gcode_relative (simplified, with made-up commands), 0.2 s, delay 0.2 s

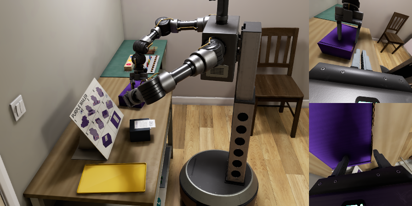R 549 42 90, -5 38 -93, -100 -4 4, 74. L 480 173 149, 4 -94 -35, -100 -4 0, 6. Base. Camera -65 1679 1015, 26 -82 -50, -96 -27 -5

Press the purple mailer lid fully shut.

T1 G91 G1 X1.2 Y-2.1 Z12.3
T2 G91 G1 X-8.3 Y5.8 Z1.6 A-1.7 B2.7 C2.1 S28.5
